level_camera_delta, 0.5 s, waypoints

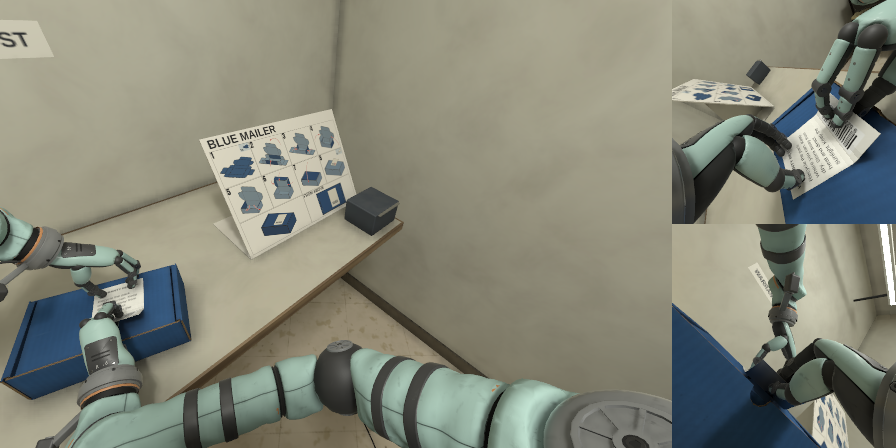R -332 431 255, -40 53 75, -25 -85 47, 0, tips 14 31 104, 17 41 105, 4 43 104. L -370 438 324, 0 100 1, -79 1 -62, 30, tips 13 -18 104, 18 -61 105, 3 -60 105. Base. Head -28 30. Camera 522, 5 62 78, 100 -8 0

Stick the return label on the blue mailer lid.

R499495504500500500524t498487499i500516501m500511501 L500505500499500500501t499499501i499499500m500497502 B500500500
